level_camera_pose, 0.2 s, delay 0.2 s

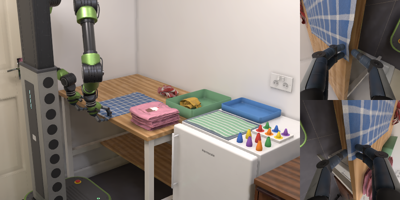R -267 957 2423, 58 68 45, 53 -73 43, 15, tips 0 -12 145, 12 20 147, -12 20 147. L -421 957 2614, 57 69 45, -54 73 -42, 15, tips 0 11 146, 12 -20 147, -12 -20 147. Base. Camera 956, 0 33 94, 100 0 0
R433739856558568545553427543015t500500500i500500500m500500500 L395739903557569545446573458015t500500500i500500500m500500500 B500500500

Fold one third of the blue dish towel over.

R432739855560565547551424540000t500508500i500492500m500492500 L394739903560565547449576460000t500492500i500508499m500509499
